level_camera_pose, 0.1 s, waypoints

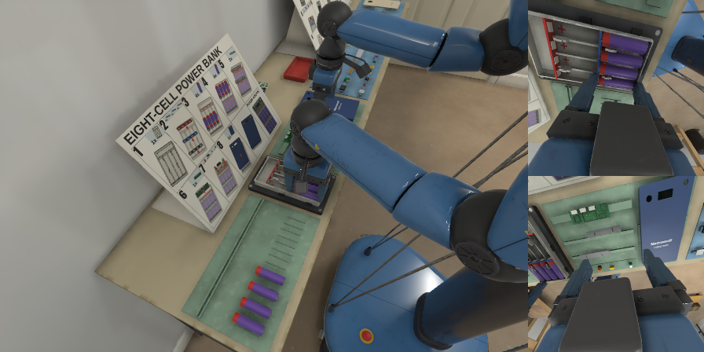R 132 522 643, 0 100 0, 42 0 91, 94. L 63 584 401, 0 100 0, 90 0 -43, 69. Base. Camera 626, -5 79 61, 100 7 0
R533631411500600500542500591094 L516646350500600500590500457069 B500500500

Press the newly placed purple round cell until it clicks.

L516645350502600499590498457069
